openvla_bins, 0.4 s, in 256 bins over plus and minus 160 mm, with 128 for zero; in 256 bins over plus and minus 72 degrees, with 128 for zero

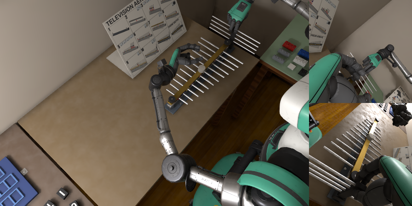R 391 -353 1230, 1 48 88, -67 65 -35, 7, tips 15 36 124, 24 57 125, 6 58 125, -10 43 56, -22 41 51. L 179 -201 1042, 99 -15 8, 17 86 -48, 35, tips 14 -22 124, 23 -72 125, 6 -72 125, -10 -40 66, -21 -39 59. Base. Camera 1835, 0 -48 -87

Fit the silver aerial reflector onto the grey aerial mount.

128 128 128 128 128 128 15 127 114 132 129 136 131 128 135 131 128 128 128 128 128 128 113 150 121 126 119 128 95 128 128 128 128 128 128 128 127 128 128 128 128 128 128 128 128 128 128
